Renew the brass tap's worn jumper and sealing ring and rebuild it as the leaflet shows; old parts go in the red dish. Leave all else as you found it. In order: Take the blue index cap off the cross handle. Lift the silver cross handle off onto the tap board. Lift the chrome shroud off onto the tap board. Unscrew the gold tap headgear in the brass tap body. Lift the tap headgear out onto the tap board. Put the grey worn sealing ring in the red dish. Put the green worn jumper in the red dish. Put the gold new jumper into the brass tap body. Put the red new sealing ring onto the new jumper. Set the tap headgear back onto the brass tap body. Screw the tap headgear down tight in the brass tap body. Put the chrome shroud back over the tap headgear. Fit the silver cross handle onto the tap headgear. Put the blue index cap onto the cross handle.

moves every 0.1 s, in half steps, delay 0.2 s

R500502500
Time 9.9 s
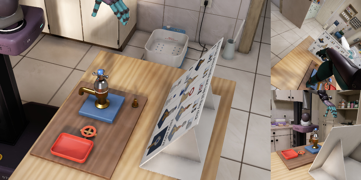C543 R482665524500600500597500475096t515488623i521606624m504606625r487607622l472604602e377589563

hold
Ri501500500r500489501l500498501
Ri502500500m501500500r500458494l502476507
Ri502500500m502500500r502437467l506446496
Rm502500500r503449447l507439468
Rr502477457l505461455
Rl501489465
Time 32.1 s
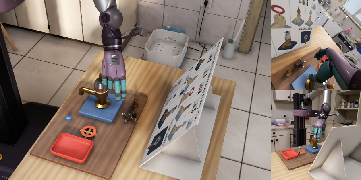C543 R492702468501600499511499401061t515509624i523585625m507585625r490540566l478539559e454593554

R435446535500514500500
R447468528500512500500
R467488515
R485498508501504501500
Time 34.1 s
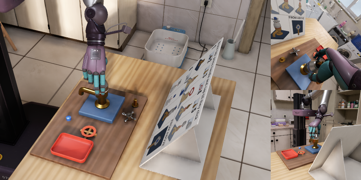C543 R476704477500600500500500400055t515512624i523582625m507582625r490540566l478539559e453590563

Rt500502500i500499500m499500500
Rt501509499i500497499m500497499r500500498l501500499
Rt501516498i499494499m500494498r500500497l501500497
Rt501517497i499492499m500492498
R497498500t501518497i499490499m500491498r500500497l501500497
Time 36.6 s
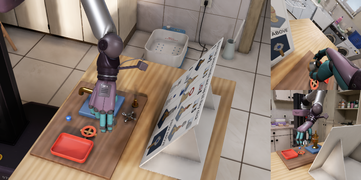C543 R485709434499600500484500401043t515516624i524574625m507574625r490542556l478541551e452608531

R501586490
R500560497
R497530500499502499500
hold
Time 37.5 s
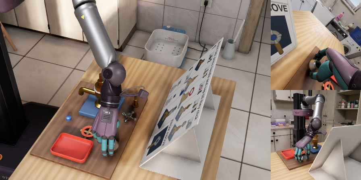C543 R486729431500600500481500402043t515516624i524574625m507574625r490542556l478541551e451631524

Rt500499500i500501500m500501500r500499500l500499500
Rt500497500i500503500m500503500r500499500l500499500
Rt500495500i500505500m500505500
Rt500493500i500509500m500508500r500500503l501499504
Rt500497500i500506500r500499504l501499503
Rm500503500r500499507l501499506
R499498501
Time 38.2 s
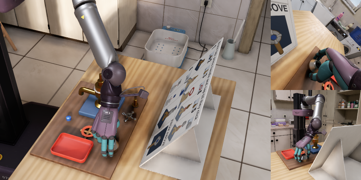C543 R486729431500600500481500402055t515510625i524580626m507580626r490541557l478540552e451631524

R499484501500502500500t500501500r500500504l501500504
R499468501500504500500t500504500i500496500m500496500r500500503l500500503
R500448500500514500500t500506500i500498500m500497500l500500501
R499436501500524500500t500503500i500497500l500500501
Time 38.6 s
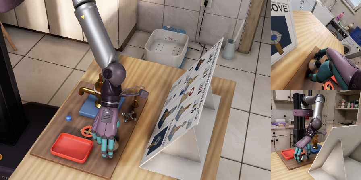C543 R486729431500600500480500402058t515510624i524583626m507583625r490540564l479539558e451630524

R495430512500534500500t500506499i500497499m500497499l501500500
R493428526500540500500t500499500i500499500m500499500
R489432541500546500500t500499500
R487436553500550500500
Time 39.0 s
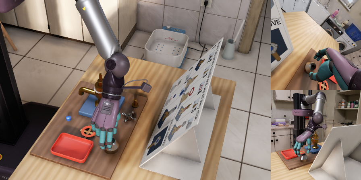C543 R486719431500600500469500405050t515515624i524580625m507580625r490540566l479539559e452625526

R485442560500554500500
R484446564501558501500
R484450567501564501500
R483452569501570501500
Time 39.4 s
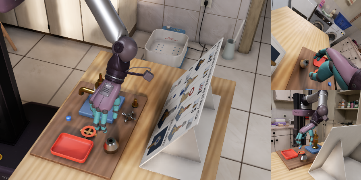C543 R484708438500600499446500416050t515514624i524580626m507579625r490540566l479539559e455619532

R484454570500576500500
R483456571500582500500
R483458571501588501500
R482460573501592501500
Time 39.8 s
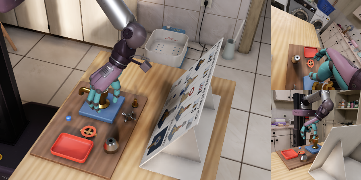C543 R482698450500600499415500447050t515514624i524580626m507580625r490540566l479539559e456615535

R482462573503598500500
R480464574503602500500
R482470570503606500500
R483478563501608501500
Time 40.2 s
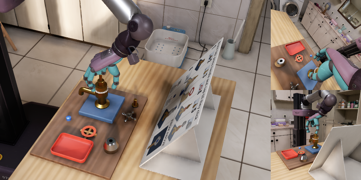C543 R479691463500600499400500498050t515514624i524580626m507580625r490540566l479539559e454614533

R485490552501596501500
R489500539503576500500
R492504523501546499500
R495504512501522499500
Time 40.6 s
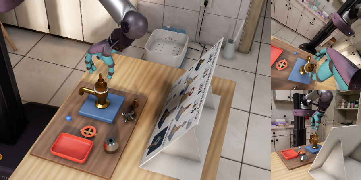C543 R476687474500600499417500556050t515514624i524580626m507580625r490540566l479539559e452610529

hold
hold
hold
hold
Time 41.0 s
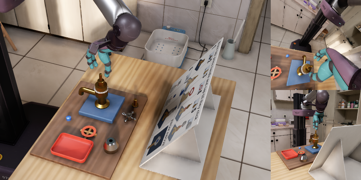C543 R476687477500600500431500572050t515514624i524580626m507580625r490540566l479539559e451608528

R499522501
R497546503
R496572502
R496582502
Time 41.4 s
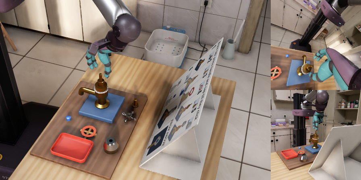C543 R476689477500600500431500572050t515514624i524580626m507580625r490540566l479539559e451608528

R497578500
R499562501
R499538501
hold
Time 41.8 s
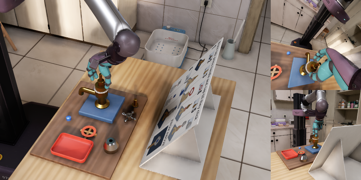C543 R475702477500600500431500572050t515514624i524580626m507580625r490540566l479539559e451615526

hold
Rt500505500i500495500m500495500
hold
Rt500505500i500495500m500495500
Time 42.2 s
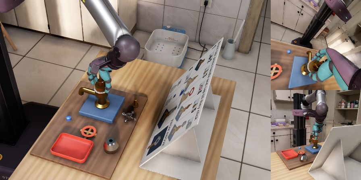C543 R475705477500600500431500572050t515514624i524580626m507579625r490540566l479539559e451618525

Rt500504500i500494500m500495500
Rt500504500i500494500m500495500
Rt500499500i500494500m500495500
Rt500505499i499497499m500497499
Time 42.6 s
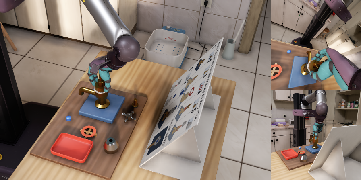C543 R475705477500600500431500572038t515519624i524572626m507573626r490540566l479539559e451618525

Rt501518496i499492498m499492497r500500498l500500498
Rt503529492i498487496m499488495r500500497
Rt503531491i498485496m499486495l501500497
Rt503531490i498483495m500484494r500500497
Rr500500497l501500498
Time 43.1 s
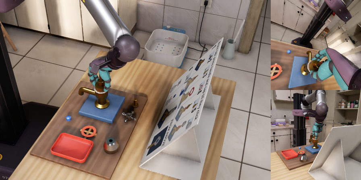C543 R475705477500600500431500572034t515521624i524570625m506571625r490540563l479539557e451618525

Rl500500498
Rr500500497l500500498
hold
Rr500501497l500501498
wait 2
Rt504531490r500501499l500501498
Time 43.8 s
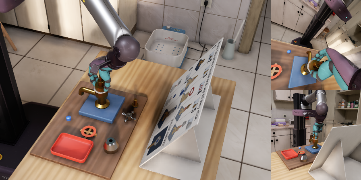C543 R475705477500600500431500572033t515522624i524570625m507570625r490540559l479539554e451618525

R496498502
hold
Rr499501499
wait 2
R497498500500492500500
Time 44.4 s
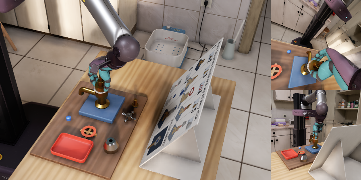C543 R475705477500600500431500572033t515521624i524570625m507570625r490542556l478541551e452618525

R497498500500484500500
R497498500500476500500
R497498500500470500500
R497498500500464500500
R497498500500460500500
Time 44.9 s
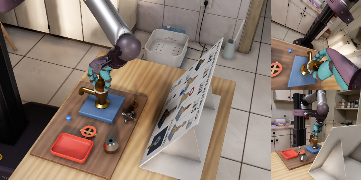C543 R475705477500600500425500567033t515521624i524570625m507570625r490542556l478541551e452618527

R497500500499458501500e517502538
R497500500499454501500
R497500500499448501500
R496498502500436500500
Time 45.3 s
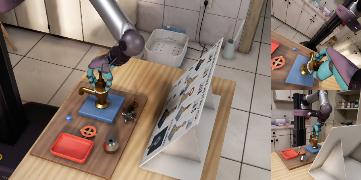C543 R475705477500600500412500548033t515521624i524570625m507570625r490542556l478541551e454617531

R497498500500414500500
R497498500500390500500
R497498500499374501500
R497498500499368501500
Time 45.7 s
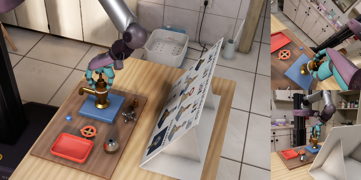C543 R475705477501600500401501513033t516521624i524570625m507570625r490542556l478541551e457615541

R497498500499366501500
R497498500499366501500i498484496m499486495r500501500
R497498500499366501500
R497498500499366501500
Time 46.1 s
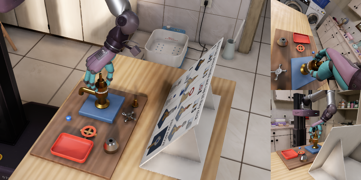C543 R475705477501600500419501441033t516521624i524570625m507570625r490542556l478541551e458604559

R494498500500366500500
R494498500500366500500
R494498500500366500500t499531490
R496498502500368497500e419422346
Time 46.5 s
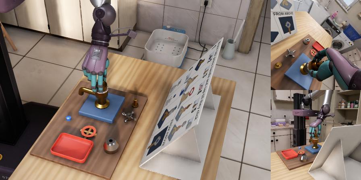C543 R475705477500600500477500403033t517521624i524570626m506569625r490543556l478541551e454591563

R496498502500376497500
R496498502503386497500
R496498502501398499500
R496498499503408497500
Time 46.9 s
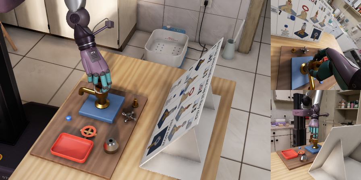C543 R475705477499600499561500421033t517522624i524571626m506570625r490543556l478541551e442578541

R497496497501414499500e427504405
R498496496501414499500e472520447
R498496496501400499500
R497496497503384500500
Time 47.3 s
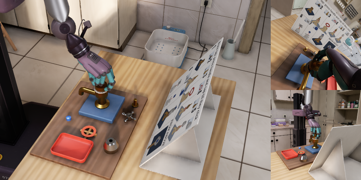C543 R476705478499600499593500462033t514522624i524571626m506571625r490543556l478541551e426575517

R497496497501372501500
R497496497501368501500
R497496497501368501500
R497496497501368501500
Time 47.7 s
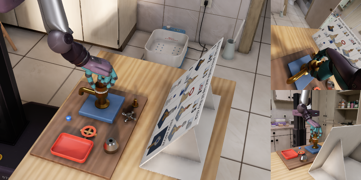C543 R475705478500600499594500533033t514522624i524570626m506571625r490543556l478541551e427583512

R499496499500368500500
R497496500500366500500
R497496500500366500500
R497496500500366503500e561580540
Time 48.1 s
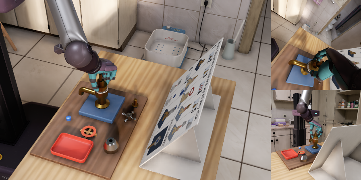C543 R475704477500600500542500591033t514522624i524571626m506571625r490543556l478541551e433596509

R497496500500368503500e569572564
R499496501499372501500e574558582
R499496501500392500500e560538580
R499496501500418500500e545522569
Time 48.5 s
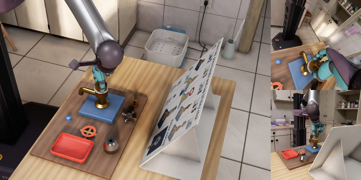C543 R475704477500600500464500593033t514522624i524570626m506571625r490543556l478541551e443610514

R499494501501452501500
R499496501499476501500
R497496500
hold
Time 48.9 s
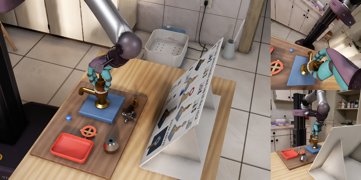C543 R475704477500600500421500562033t514522624i524570626m506571625r490543556l478541551e451616526

hold
Rt502522494i498488497m500489496
R497498500t501506499i500496499m500497499
R497500500t500499500i500501500m500501500
Rt500497500i500504500m500503500
R499502501t500496500i500506500m500505500
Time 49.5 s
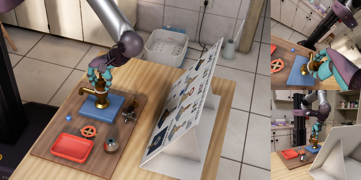C543 R475704477500600500419500559035t514520624i524571626m506571626r490543556l478541551e452616527

R499502501500504500500t501493500i500508500m500509500r500500503l501498503
R499504501500524500500t501495500i500505500m500506500r500498506l500498505
R497502500501548499500t501498500m500502500r500499504l500499504
R497502500501582499500t500501500r500497504l500500502
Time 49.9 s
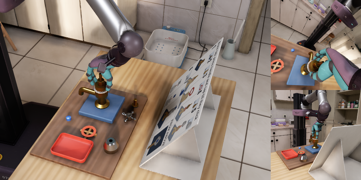C543 R475704477500600500419500559045t514516624i524577626m506577626r490543557l478541551e452616527

R497502500501610499500r500498504l500500503
R497500500500626500500t500501500l500501503
R499500501500634500500l500500503
R499500501500636500500r500501501
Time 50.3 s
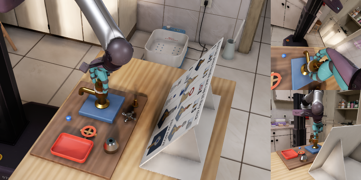C543 R475705477500600500450500586049t515514624i524579626m506579626r490540563l478539556e448616520

R499500501500636497500r500501501l501500501
R497500500500636497500l501500501e478416509
R496500502499634499500
R496500502500634500500
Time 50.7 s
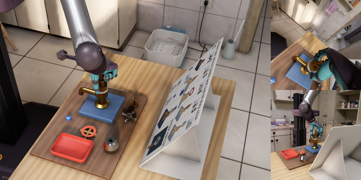C543 R475705477500600500537500593049t515515624i524579626m506579626r490540566l478540559e444606517

R497500503499634499500
R497500503499636499500
R496500502499636499500
R496500502500634500500
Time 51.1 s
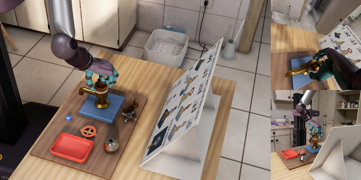C543 R476704477500600500593500538049t515515624i524579626m506579626r490540566l479540560e442592522

R496502502499634501500
R496502502499634501500
R496502504499634501500e535492609
R494502503499634501500
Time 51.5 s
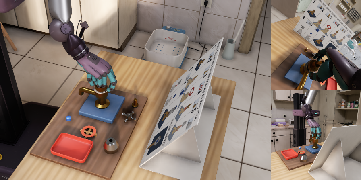C543 R476704477501600500591500459049t515515624i524579626m506579626r490540566l479540560e441582532

R497500503499634501500
R500500503499634501500
R502502504499634501500e538546571
R502502504499634501500
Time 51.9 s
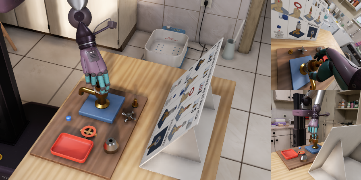C543 R475704477501600501534500406049t515515624i524579626m506579626r490540566l479540560e447582550

R500502503499634501500
R500502503499634501500
R502502504500634503500e525574455
R503502503500634503500
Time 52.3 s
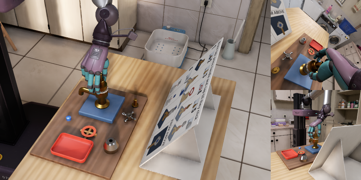C543 R475704477501600500455500411049t515515624i524579626m506579626r490540566l479540560e453590558

R501502501501634501500
R500502500501634501500
R500502500503634500500
R499502499503634500500
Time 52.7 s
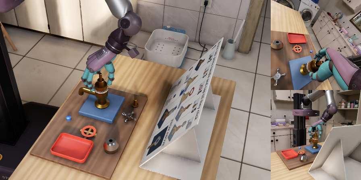C543 R475705477500600499404500471049t515515624i524579626m506579626r490540566l479540560e457602549

R499500499501630499500
R499500499500612500500
R499500499500586500500e479528446
R499502499503552500500
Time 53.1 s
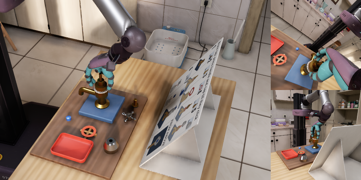C543 R475705477500600499412500548049t515515624i524579626m506579626r490540566l479540560e453613531

hold
hold
R499500501t500505500i500495500m500494500
hold
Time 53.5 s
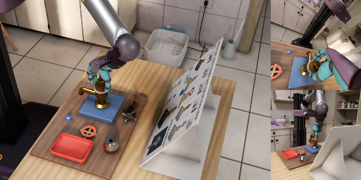C543 R475705477499600500430500572049t515515624i524579626m506579626r490540566l479540560e450617524

Rt500505500i500494500m500494500
Rt500504500i500495500m500496500
Rt500502499i500497499m500498499
Rt501512498i499494499m500494498r500500498l500500498
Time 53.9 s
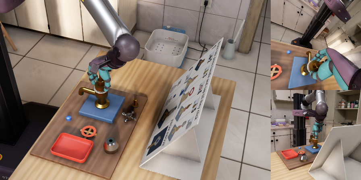C543 R475704477500600500431500572039t515519624i524573626m506572626r490540566l479540560e450617524

Rt502524494i499490497m500489496r500500497
Rt502530491i498487496m500486495l501500497
Rt502528492r500500497
Ri499487497m499486495r500500497l501501498
Rt502525494i499488498m499487496l500500498
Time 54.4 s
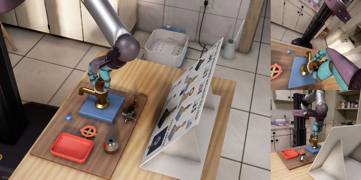C543 R475705477500600500431500572033t515521624i524570625m506571625r490540563l479540557e450617523

Rt501522494i499490498m500488496r500500497l500500498
Rt501519495i499492498m500491497l500500498
Rt500514497i499494499m500493498r500501497l500501498
R499500501500496500500l500501498
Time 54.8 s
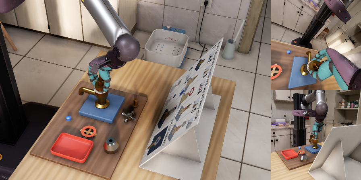C543 R475704477500600500431500572033t515521624i524569625m506570625r490540560l479540554e450617524

R499500501500478500500t501524494i499489497m500488496
R499500501499452499500t502531491i498486496m500485495r500501499l500501499
R497500500499418499500l500501499e531490567
R497500500500390500500t502532490i498485496m499484495r500501499
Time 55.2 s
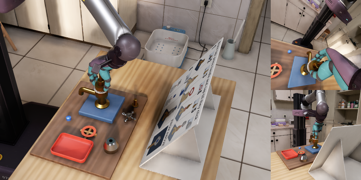C543 R475704477500600500426500567033t516521624i524569625m506570625r490541558l478541552e451617524

R499500501500374500500r499501499
R499500501499366501500
R499500501499364501500
R497500503499362501500
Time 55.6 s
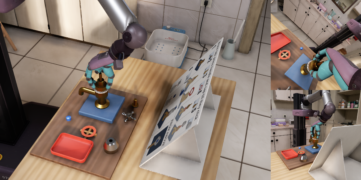C543 R475704477501600500401501510033t516521624i524569625m505570625r490542556l478542551e456613537

R496500502499364501500
R496498502499364501500
R496498502499364501500t500533489r500501499
R496498502499362501500
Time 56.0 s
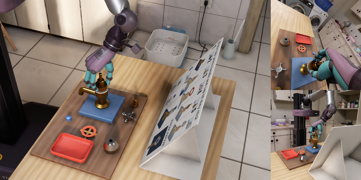C543 R475704477500600500424500435033t517521624i524569625m505569625r489542556l478542551e458602556

R496500502500364500500
R494500503500364500500
R493500502500364500500
R493500502500364500500e434434371
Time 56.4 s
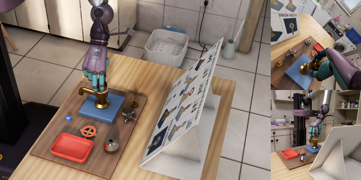C543 R476704477499600500494500400033t517521624i524569625m505569626r490543556l478542551e453590562

R493498502501370499500t498532490
R493498502503376497500e412460345
R494498500503380497500e417480360
R496498499501380499500e440502391
